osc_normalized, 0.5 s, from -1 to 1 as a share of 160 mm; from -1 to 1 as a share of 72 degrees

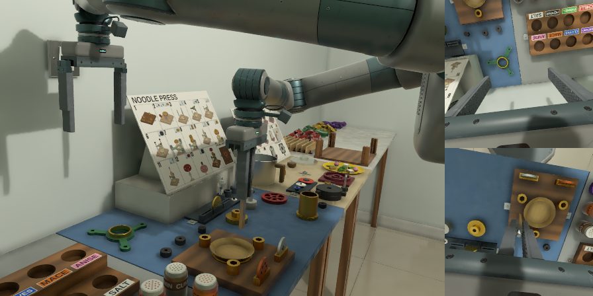R 476 30 150, 0 -1 -100, 4 100 -1, 13. L 753 227 312, 0 0 -100, 4 100 0, 128. Base. Camera 151 808 449, 44 -87 -22, -89 -46 5

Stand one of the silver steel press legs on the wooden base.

[-0.187, 0.598, 0.003, 0.000, 0.000, 0.000, 1.00, 0.000, 0.005, -0.001, 0.000, 0.000, 0.000, -1.00, 0.000, 0.000, 0.000]
